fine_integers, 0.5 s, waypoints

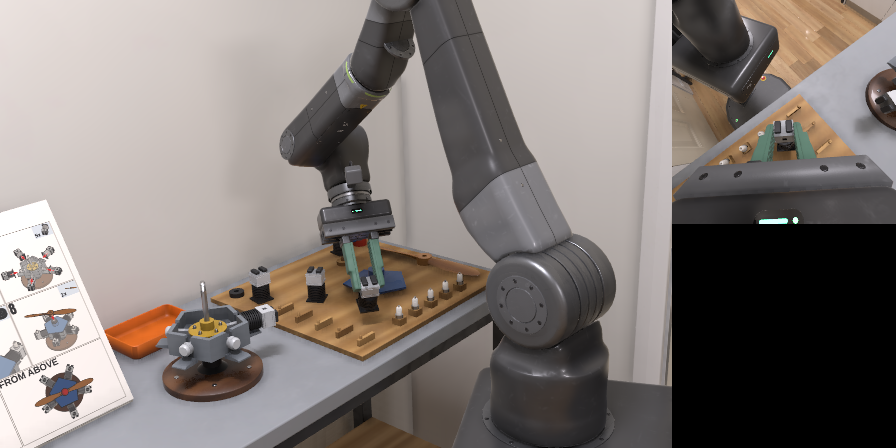R 347 -161 904, -32 50 -81, 85 53 -1, 25. Base. Camera -26 988 1424, 32 -89 -33, -94 -32 -6
34665,-16083,90422,-12491,-22335,-3936,2537,0,0,0

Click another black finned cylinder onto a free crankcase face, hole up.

38470,-3885,90687,-10926,-29819,224,34,-15,-13,-5
